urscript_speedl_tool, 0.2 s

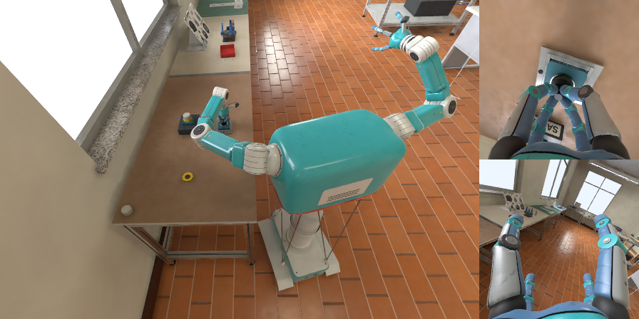R 624 458 1064, -24 7 97, 90 39 20, 126, tips 0 -73 123, 72 0 123, 0 72 123, -72 0 123. L -157 890 1027, -7 98 19, 86 15 -48, 9, tips 0 11 123, 11 0 123, 0 -11 123, -11 0 123. Base. Camera 957, -5 78 62, 100 6 0

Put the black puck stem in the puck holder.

speedl(in_tool([0.000, 0.000, 0.000, 0.00, 0.00, 0.00]), a=5) # right
rq_move(0) # right
set_thumb([0.000, 0.000, 0.000]) # right
set_index([0.000, 0.000, 0.000]) # right
set_middle([0.000, 0.000, 0.000]) # right
set_ring([0.000, 0.000, 0.000]) # right
speedl(in_tool([-0.002, 0.002, 0.011, 0.00, 0.00, 0.00]), a=5) # left
rq_move(255) # left
set_thumb([0.000, 0.000, 0.000]) # left
set_index([0.000, 0.000, 0.000]) # left
set_middle([0.000, 0.000, 0.000]) # left
set_ring([0.000, 0.000, 0.000]) # left
set_base([0.000, 0.000, 0.00])
